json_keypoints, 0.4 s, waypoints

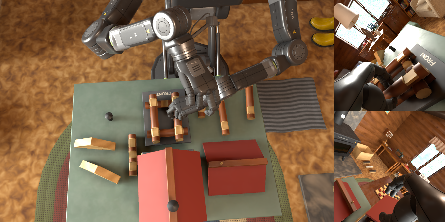R 575 -101 1164, 33 8 -94, 83 45 33, 42, tips 15 18 124, 24 75 125, 7 75 125, -10 40 66, -21 39 59. L 485 -148 834, 20 -25 -95, -3 96 -26, 23, tips 14 -27 124, 24 -66 125, 6 -66 125, -10 -43 56, -22 -42 51. Base. Camera 854 -219 1850, -36 3 -93, 7 100 0
{"right": {"points": [535.4, -109.8, 1276.8, 549.6, -114.8, 1153.7, 601.3, -86.7, 1174.3], "thumb": [14.7, 17.7, 124.0], "index": [23.6, 74.8, 125.2], "middle": [6.5, 75.3, 125.0], "ring": [-9.6, 40.0, 65.6], "little": [-21.2, 39.0, 59.2]}, "left": {"points": [460.9, -117.8, 947.3, 484.5, -127.2, 828.0, 485.6, -169.1, 839.5], "thumb": [14.1, -27.4, 124.0], "index": [23.9, -65.9, 125.1], "middle": [6.4, -65.8, 125.4], "ring": [-10.0, -42.8, 56.0], "little": [-21.9, -42.0, 50.8]}, "base": [0.0, 0.0, 0.000]}

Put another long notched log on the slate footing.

{"right": {"points": [535.5, -109.8, 1276.7, 549.8, -115.0, 1153.7, 601.3, -86.9, 1174.1], "thumb": [14.8, 17.0, 124.0], "index": [23.6, 74.7, 125.1], "middle": [6.5, 75.0, 125.1], "ring": [-9.7, 40.0, 65.7], "little": [-21.3, 38.9, 58.9]}, "left": {"points": [461.0, -117.7, 946.9, 484.4, -125.3, 827.1, 485.6, -170.6, 839.4], "thumb": [14.1, -24.9, 124.2], "index": [24.0, -68.2, 125.2], "middle": [6.5, -67.9, 125.4], "ring": [-10.4, -42.2, 56.3], "little": [-21.3, -41.6, 51.0]}}
